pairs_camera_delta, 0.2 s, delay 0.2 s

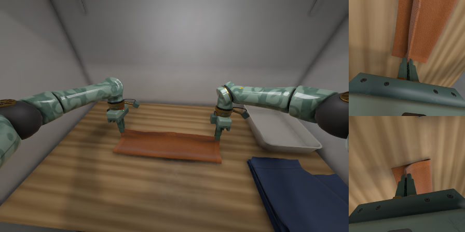R 199 96 587, -3 87 49, -9 49 -87, 3. L -258 67 625, -2 87 49, -9 49 -87, 3. Base. Head 5 41. Camera 1308, 0 -75 -66

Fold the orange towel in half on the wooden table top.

R: position x=+0 y=+6 z=+3 rotation rx=-2.4 ry=+0.1 rz=+0.1 grip=-3 | L: position x=-1 y=+6 z=+2 rotation rx=-2.2 ry=+0.0 rz=+0.0 grip=-3
